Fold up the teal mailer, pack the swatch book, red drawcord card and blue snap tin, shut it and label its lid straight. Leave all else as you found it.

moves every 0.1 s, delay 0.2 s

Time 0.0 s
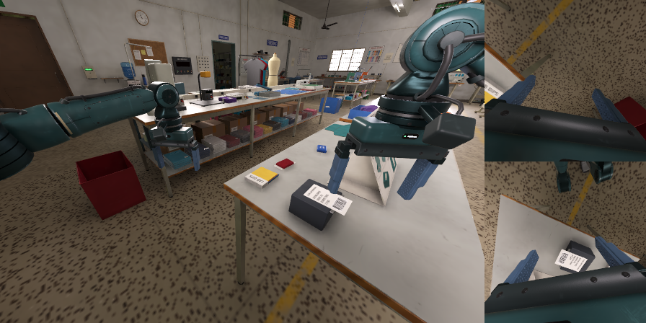C529 R557548307500600500401500512110e615505261 L450569362499600500401499513110e404524304 E507529

hold
R500498500 L500498500
R500492500e500492500 L500492500e500492500
R500484500e500483500 L500484500e500483500
R500477500e500477500 L500477500e500477500
R500473500e499476500 L500473500e501476500
R500473500e499477500 L500473500e501477500
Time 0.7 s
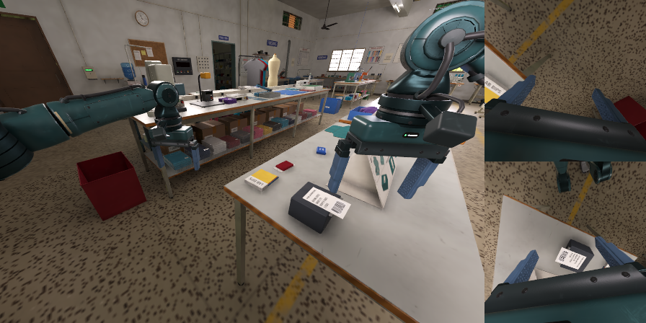C529 R557547307500600500401500512110e615506261 L450569362499600500401499513110e404525304 E507529

R500477500e500479500 L500477500e500478500
R500479500e500479500 L500479500e500479500
R500481500e500479500 L500480500e500480500
R500480500e500479500 L500480500e500480500
R500479500e500479500 L500480500e500479500
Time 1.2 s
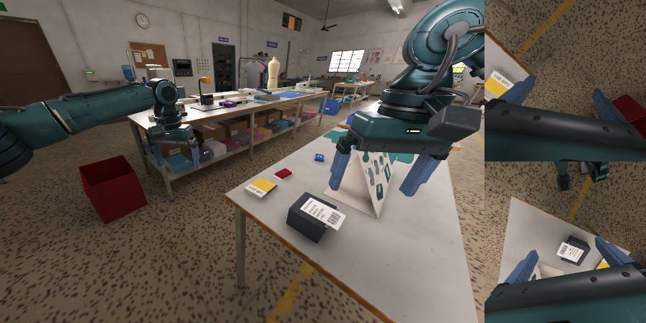C529 R557546307500600500401500512110e615504261 L450567362499600500401499513110e404524304 E507529

R500481500e501480500 L500482500e500479500
R500487500e501482500 L500487500e499482500
hold
hold
L500500500
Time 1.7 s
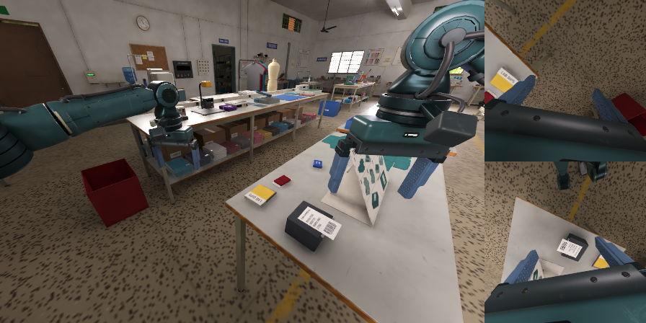C529 R557548307500600500401500512110e615505261 L450569362499600500401499513110e404525304 E507529

hold
hold
hold
L501501501
L502502502501500499500
L504504505503499498500
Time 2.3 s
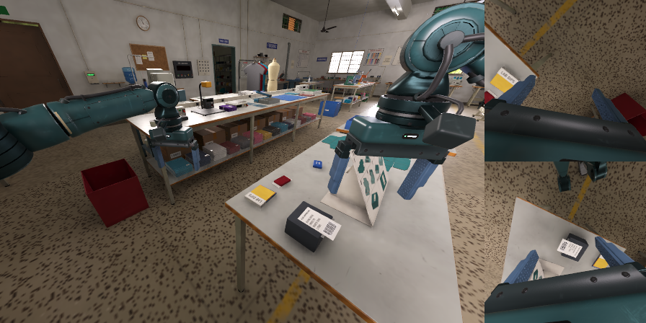C529 R557548307500600500401500512110e615505261 L450569362499600500401499513110e404524304 E507529

L506506507504499497500
L508508509505499496500
L511509511506499495500
L513510513508499494500
L515511515509498492500
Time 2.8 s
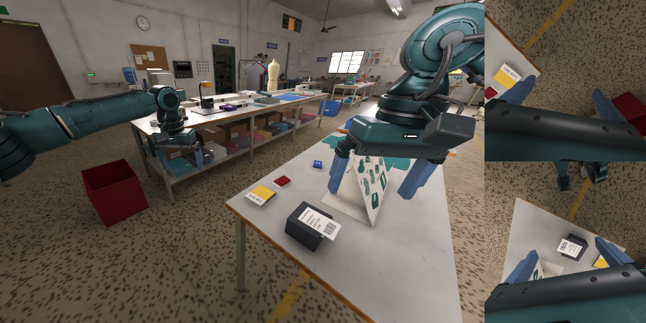C529 R557548307500600500401500512110e615504261 L453572365504600506401503512110e403526304 E507529

L517512516510498491500e496515501
L519511517511498490500e496516501
L521510518512498488500e495517500
L523508519513498487500e495516499
L525506518513498485500e495518499
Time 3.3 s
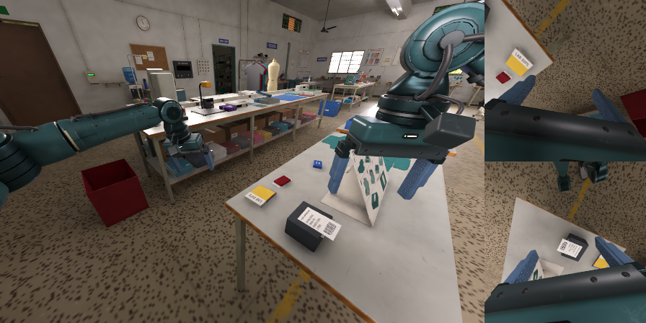C529 R557548307500600500401500512110e615504261 L462578373519595523402517510110e402533304 E507529

L526503518514498484500e494520498
L526499517515498482500
L527496515515499481500
L526491512516499480500
L526486509516500478500e493523494
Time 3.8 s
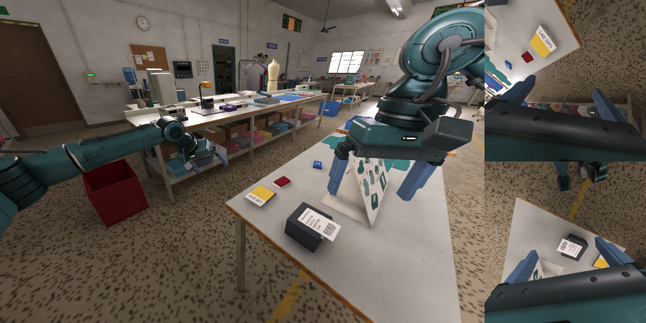C529 R557549307500600500401500512110e615505261 L474581382540580544409538514110e400542304 E507529

L524481505516501477500e492526492
L520477503518501477500e493524492
L514471503524503482500e493516492
L509467503530505492500e494507494
L507464501533506500500e496499497
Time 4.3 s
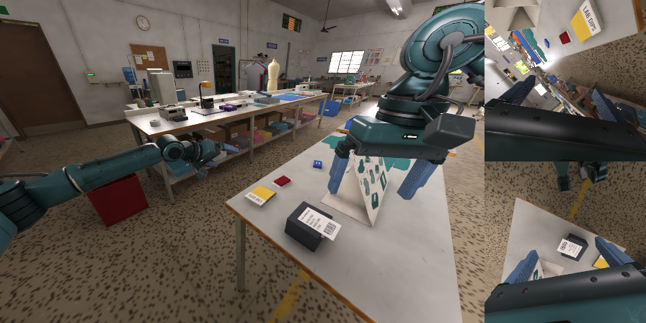C529 R557548307500600500401500512110e615505261 L487572386565543562429564529110e396552301 E507529

L510464495534508504500e498496499
L513466487534511507500
L516471479534513508500
L518478472533515509500e499499499
L520487466531518511500e498495499
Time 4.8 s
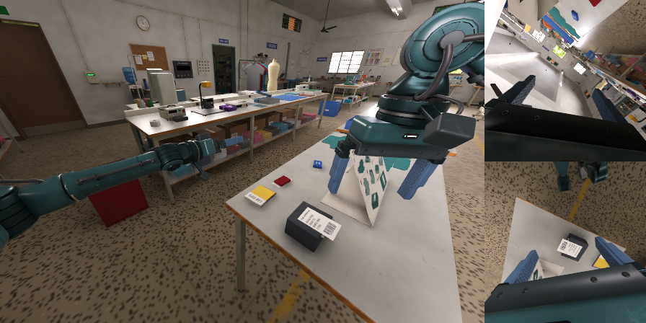C529 R557548307500600500401500512110e615504261 L492554384576504565439537570110e394553299 E507529

L520494460530520513500e499494500
L519505456528521515500e498495499
L516514455526522517500e497496498
L511524455524522519500e500497500
L506532457523522520500e497496498
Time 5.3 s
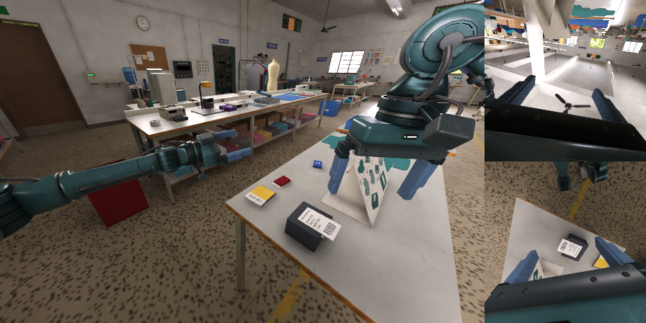C529 R557548307500600500401500512110e615505261 L502548366594493534465480592110e393551298 E507529

L500538460521522522500e498494499
L494543465520521524500e498495499
L488542471520520525500e500493500
L482541478520519526500e501492501
L477538486520517527500e500486501
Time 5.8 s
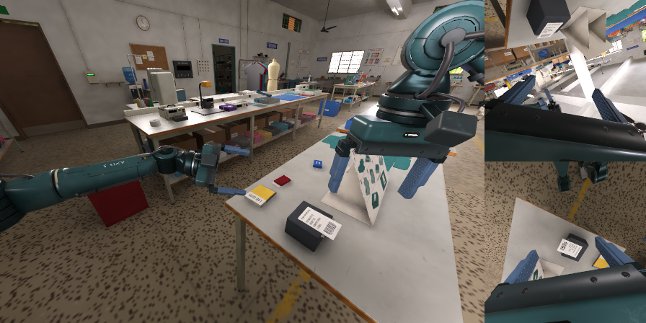C529 R557547307500600500401500512110e615504261 L504565344597523498516440579110e392548298 E507529

L472537493520515527500e501486502
L468531500519514527500e502488502
L465527505518512527500e500489500
L463523509516510526500e500490500
L461518513515508525500e502489501
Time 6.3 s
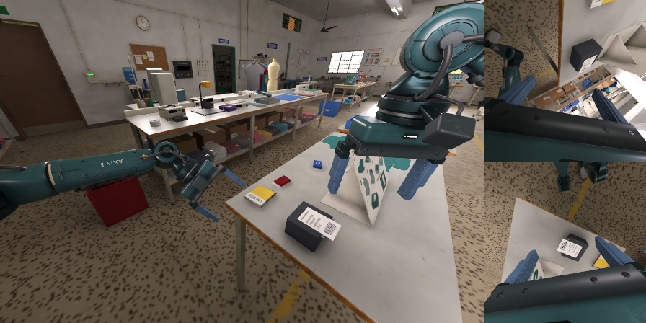C529 R557548307500600500401500512110e615505261 L491585337572568487566438543110e392543298 E507529

L461513515514507524500e501489500
L462509516513505523500e501491500
L464504517512504522500e502492501
L467501517511503520500
L470499516510502517500
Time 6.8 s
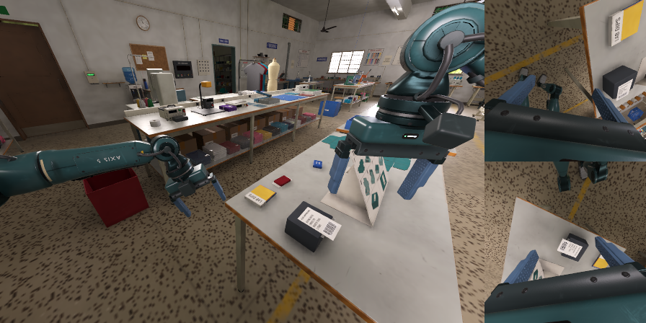C529 R557548307500600500401500512110e615505261 L471593344534594502592466518110e392538298 E507529

L472496514509501515500
L475495512508500514500
L479494511507500512500
L483495509506500510500
L487495507504500507500
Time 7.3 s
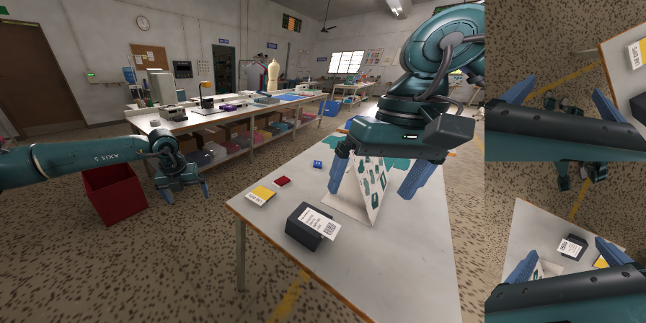C529 R557548307500600500401500512110e615505261 L455593352505598518599493511110e392534297 E507529

L491496505503500505500
L495498503502500503500
L498499501501500502500
hold
hold
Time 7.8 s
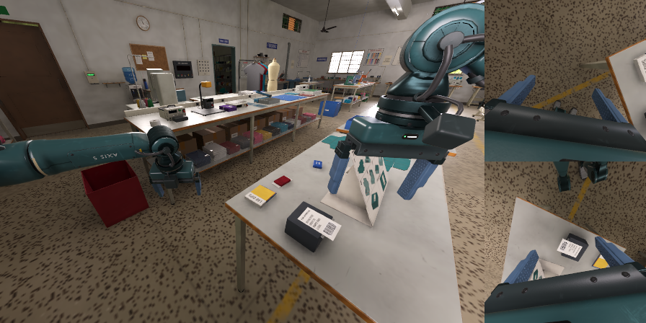C529 R557548307500600500401500512110e615505261 L449590355493597525599504511110e392533297 E507529

R496511513502520501500
R492522527504541502500
R491528534504550502500e487497515
R491527534504550503500e485495515
R491526534505550503500e484496516
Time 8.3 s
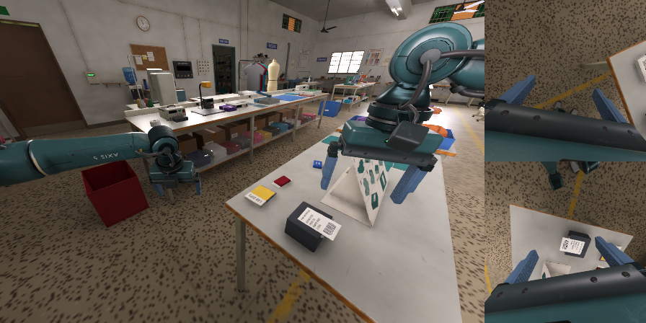C529 R555552312499600502408498539110e614505263 L449590355492596525599505511110e393533297 E507529

R491527534505550504500e484498518
R491528534505550505500e482499519
R491528535505550505500e481500519
R491528535505550506500e479502520
R490528535506550507500e478503520
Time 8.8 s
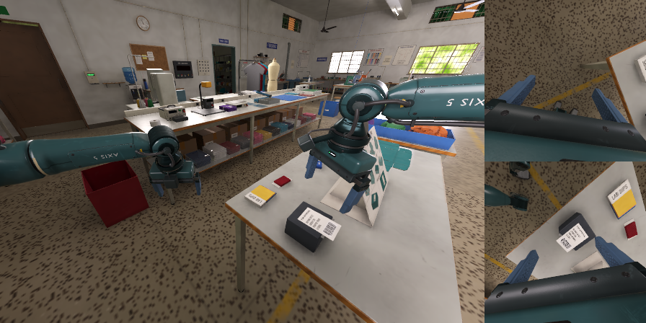C529 R551566329499599510475490596110e605503272 L449590355492596525599505511110e393533297 E507529

R490528535506550508500e477505520
R491528535506550509500e479512522
R491529535505550509500e481518523
R491529535505549510500e480520523
R490529536506549510500e480524522
